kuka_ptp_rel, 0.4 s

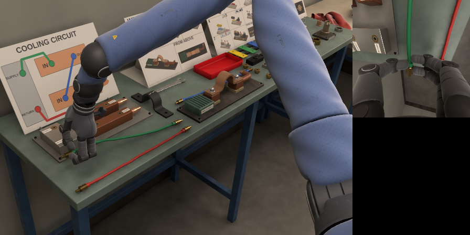R joints -28 131 9 109 -44 14 -6, 741 -571 69, 26 -4 -97, -74 64 -22, 5, tips 0 -17 159, 15 8 160, -15 13 160. Torso joints 583. Base. Camera 362 337 856, 7 -83 -56, -99 -11 5

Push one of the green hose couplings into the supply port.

PTP_REL {A1 1.86, A2 1.14, A3 -4.49, A4 8.92, A5 4.60, A6 -32.49, A7 -7.75}
GRIP(0.0)
